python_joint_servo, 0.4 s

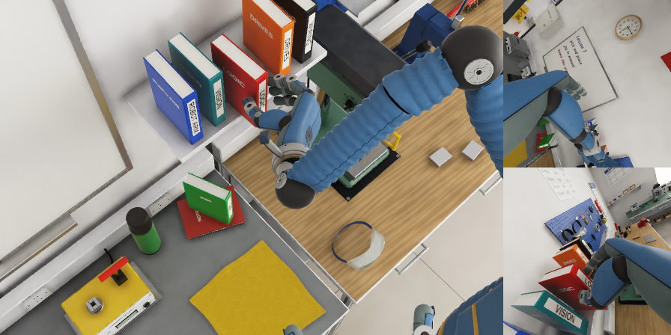R joints 147 23 14 113 82 93 35, 643 -605 762, 64 -65 -42, -71 -70 0, 49, tips 26 39 197, 37 113 200, 7 114 200, -22 113 194. L joints 154 57 76 134 73 36 -14, 477 10 1104, 19 -98 -3, -97 -19 18, 154, tips 26 17 196, 37 -167 199, 7 -168 200, -22 -169 194. Torso joints 607. Camera 611 183 1942, 3 -45 -89, -100 -7 -1
right.servo_j([2.572, 0.401, 0.248, 1.964, 1.436, 1.620, 0.610])
right.gripper.move(0.049)
right.move_thumb(0.026, 0.039, 0.197)
right.move_index(0.037, 0.113, 0.200)
right.move_middle(0.007, 0.114, 0.200)
right.move_ring(-0.022, 0.113, 0.194)
left.servo_j([2.684, 0.988, 1.324, 2.334, 1.276, 0.621, -0.240])
left.gripper.move(0.154)
left.move_thumb(0.026, 0.017, 0.196)
left.move_index(0.037, -0.167, 0.199)
left.move_middle(0.007, -0.168, 0.200)
left.move_ring(-0.022, -0.169, 0.194)
torso.move(0.607)

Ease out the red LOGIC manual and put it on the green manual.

right.servo_j([2.561, 0.408, 0.238, 1.930, 1.421, 1.606, 0.586])
right.gripper.move(0.051)
right.move_thumb(0.027, 0.037, 0.198)
right.move_index(0.037, 0.114, 0.200)
right.move_middle(0.007, 0.114, 0.199)
right.move_ring(-0.022, 0.115, 0.194)
